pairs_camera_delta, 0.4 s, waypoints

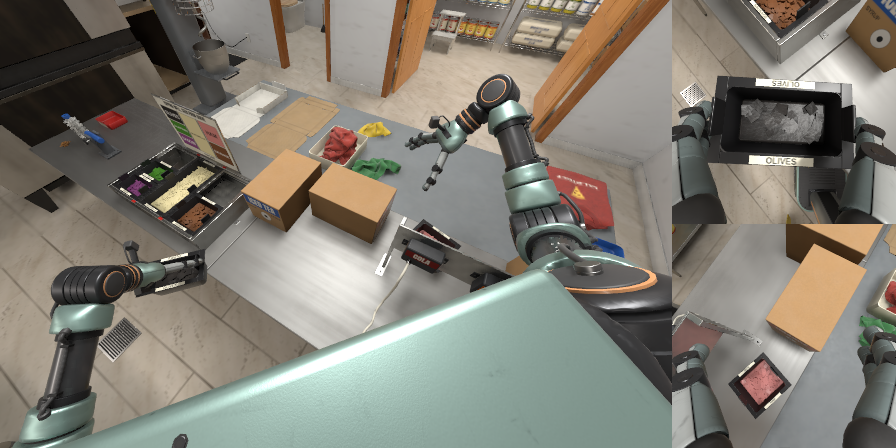R 239 -173 665, -55 49 68, -6 -83 55, 126, tips 0 -89 136, 12 88 137, -12 88 138. L -472 129 633, -15 8 99, 96 -24 17, 126, tips 0 82 141, 12 -81 142, -12 -83 141. Base. Camera 1689, 0 -55 -83

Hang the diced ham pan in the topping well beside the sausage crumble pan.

R: position x=+1 y=+1 z=-1 rotation rx=+0.1 ry=-0.1 rz=+0.1 thumb thumb_x=+0 thumb_y=+0 thumb_z=+0 index index_x=+0 index_y=-1 index_z=+1 middle middle_x=+0 middle_y=+0 middle_z=+0 | L: position x=+1 y=+0 z=-1 rotation rx=+0.0 ry=-0.1 rz=+0.0 thumb thumb_x=+0 thumb_y=-21 thumb_z=+8 index index_x=+0 index_y=+16 index_z=+6 middle middle_x=+0 middle_y=+20 middle_z=+8 | base forward=+12 left=+6 turn_left=+5.9
